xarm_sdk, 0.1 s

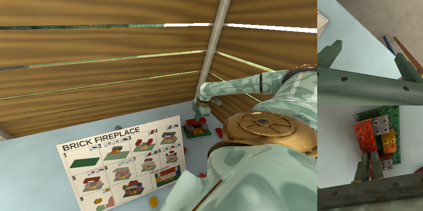R 278 -561 821, 0 0 -100, -79 61 -1, 6. L 350 291 1009, 0 0 -100, -1 100 0, 110. Base. Head -48 40. Camera 154 -62 1309, 51 -57 -64, -74 -67 0
right.set_servo_cartesian([278.2, -561.4, 820.8, -179.7, 0.1, -127.9])
right.set_gripper_position(45)
left.set_servo_cartesian([350.1, 291.4, 1008.6, 179.9, 0.2, -179.7])
left.set_gripper_position(850)
base.move(0.0, 0.0, 0.0)
head.move(-48.1, 40.1)

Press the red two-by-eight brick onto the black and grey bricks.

right.set_servo_cartesian([279.5, -562.8, 820.3, -179.5, 0.2, -127.9])
right.set_gripper_position(61)
left.set_servo_cartesian([350.8, 290.2, 1009.6, 179.8, 0.2, -179.7])
base.move(0.1, -0.1, 0.0)
